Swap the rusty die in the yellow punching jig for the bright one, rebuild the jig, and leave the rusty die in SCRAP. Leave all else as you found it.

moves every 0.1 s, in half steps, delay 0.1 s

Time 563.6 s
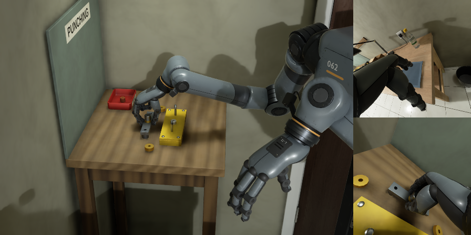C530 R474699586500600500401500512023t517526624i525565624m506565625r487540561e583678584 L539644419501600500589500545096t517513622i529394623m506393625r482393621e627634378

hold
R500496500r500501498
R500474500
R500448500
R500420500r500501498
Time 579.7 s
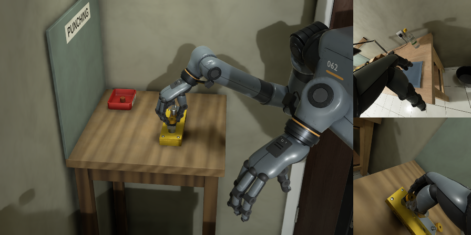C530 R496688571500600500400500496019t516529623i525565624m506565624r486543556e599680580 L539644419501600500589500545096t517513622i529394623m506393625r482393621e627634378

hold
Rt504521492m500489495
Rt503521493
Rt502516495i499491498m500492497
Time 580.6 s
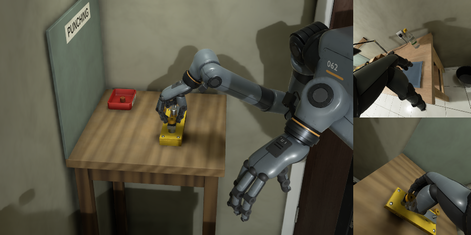C530 R496687571500600500401500511025t517527624i525568625m506567625r486543556e598681579 L539644419501600500589500545096t517513622i529394623m506393625r482393621e627634378

Rt500494500i501505500m500505500r500499502
Rt500491500i501509500m500508500r500499505
Ri501507500r500498507
Ri500503500r500498506
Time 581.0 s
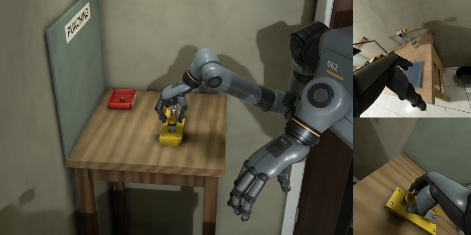C530 R496687571500600500401500511040t517519624i526576625m506575625r487541561e598681579 L539644419501600500589500545096t517513622i529394623m506393625r482393621e627634378

Rr500499505
hold
Rr500500502
hold
hold
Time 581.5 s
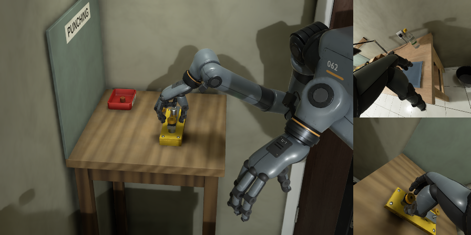C530 R496687571500600500401500511042t517517624i526576625m506576625r487540566e598681579 L539644419501600500589500545096t517513622i529394623m506393625r482393621e627634378

R498498501
R496498501
R490498501
R484498502
R477498489
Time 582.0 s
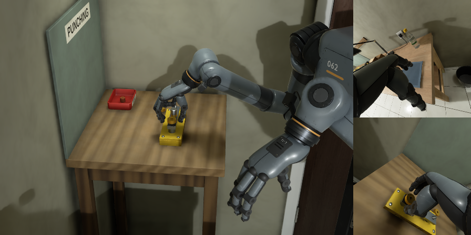C530 R495687571500600500401500511042t517517624i526576625m506576625r487540566e597681579 L539644419500600500589500545096t517513622i529394623m506393625r482393621e627634378

R470500477
R462500482
R454500497t501506500
R461500520t500510500
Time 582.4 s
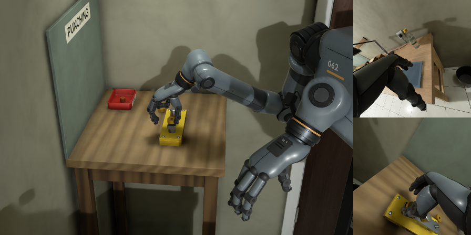C530 R488687568500600500401500511050t519509624i526576625m506576625r487540566e588681579 L540644419500600500589500545096t517513622i529394623m506393625r482393621e627634378

R474502539t497512499
R497502546t494509499
R521500541t494503499 L502498506
R540498522t496500500
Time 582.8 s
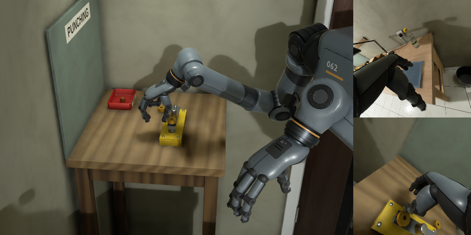C530 R484687574500600500401500511037t517523623i526576625m506576625r487540566e588680581 L539644419501600500589500545096t517513622i529394623m506393625r482393621e627634378

R547500500t498497500
R536500477t501495501 L501500496
R521500465t502495501
R499500462t504496501
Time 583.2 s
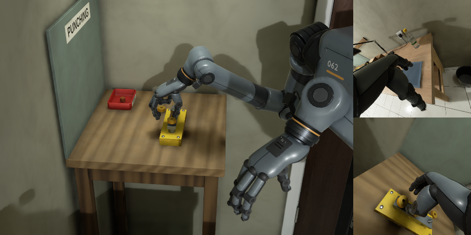C530 R493687574500600500401500511041t513519623i526576625m506576625r487540566e595681580 L539644419500600500589500545096t517513622i529394623m506393625r482393621e627634378

R478500463t505498500
R460500478t503501500
R452500496t503505500
R459500521t501508499
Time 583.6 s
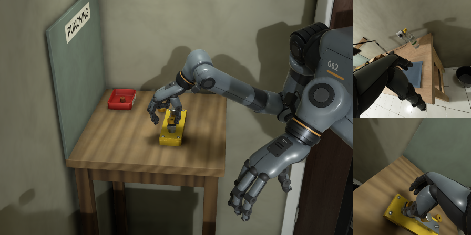C530 R488687567500600500401500511050t519510624i526576625m506576625r487540566e588681578 L540644418500600500589500545096t517513622i529394623m506393625r482393621e627634378

R474502539t498510499
R497502546t495508499
R521500541t493503500 L502498506
R538500525t494498500 L501498504
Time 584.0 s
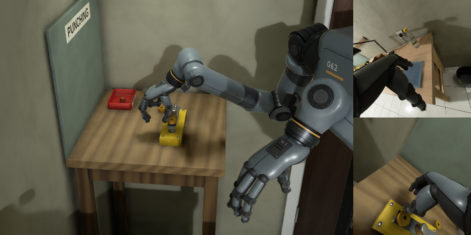C530 R483687573500600500401500511037t521522623i526576625m506576625r487540566e586681580 L539644418501600500589500545096t517513622i529394623m506393625r482393621e627634378

R546502505t495495501
R540502481t498492501
R525500463t500491501 L503500497
R500500460t501494500 L501500497
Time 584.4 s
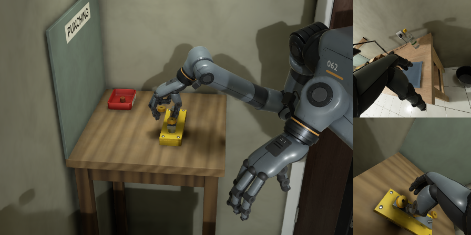C530 R492687575500600500401500511039t514521623i526576625m506576625r487540566e595681580 L539644419501600500589500545096t517513622i529394623m506393625r482393621e626634379

R479500465t503497500
R461500480t503500500
R453500498t504505500
R458500519t502509500
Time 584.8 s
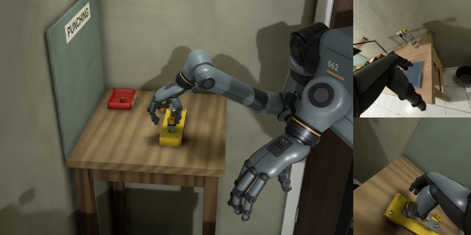C530 R489687568500600500401500511051t516508623i526576625m506576625r487540566e591682578 L540644419500600500589500545096t517513622i529394623m506393625r482393621e627634378

R472500540t499512500
R496502548t495511500
R519502548t492507500 L500498506
R540502528500500500500t492501500
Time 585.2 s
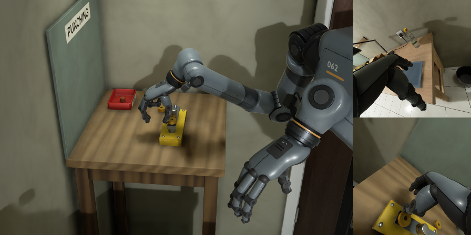C530 R484687573500600500401500511037t521523623i526576625m506576625r487540566e588681580 L539644418501600500589499545096t517513622i529394623m506393625r482393621e627634378

R549502506t494497500
R542502481t496493500
R526500465t500492500
R510500475t502494500
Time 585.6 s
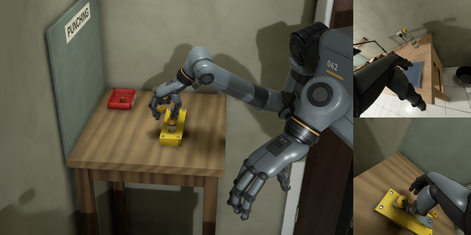C530 R492687575500600500401500511037t513522623i526576625m506576625r487540566e595681579 L539644419500600500589500545096t517513622i529394623m506393625r482393621e626634379

R500500489t504497500 L499500498
hold
Rt502501501
R501500502t502502501
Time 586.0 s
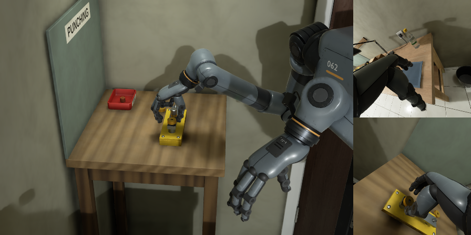C530 R493687571500600500401500511044t515516623i526576625m506576625r487540566e595682578 L539644419501600500589500545096t517513622i529394623m506393625r482393621e627634378

L500500500
Rt502502500
R500500500
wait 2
R498502501
Rt501502500
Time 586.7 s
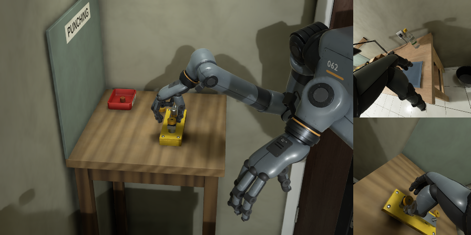C530 R493687571500600500401500511043t517517624i526576625m506576625r487540566e595681578 L540644419500600500589500545096t517513622i529394623m506393625r482393621e627634378

hold
Rt501503499
R493500492
R481500477
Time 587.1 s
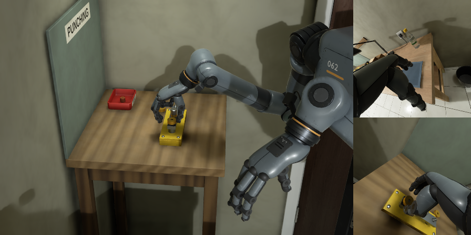C530 R493688571500600500401500511044t517516623i526576625m506576625r487540566e595682578 L540644419500600500589500545096t517513622i529394623m506393625r482393621e627634378

R468500475t501504500
R455500488t501507500
R455500510t500509500
R464500530t498511499
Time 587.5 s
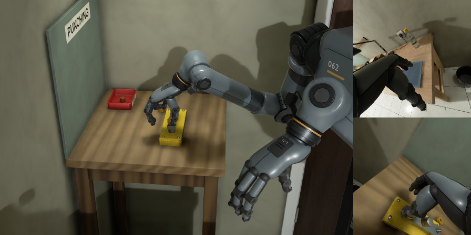C530 R486687567500600500401500511046t520513624i526576625m506576625r487540566e589682578 L540644418500600500589500545096t517513622i529394623m506393625r482393621e627634378

R486502543t496508499
R511502543t496503499
R531500527t499497500 L503500501
R543498508t500495501
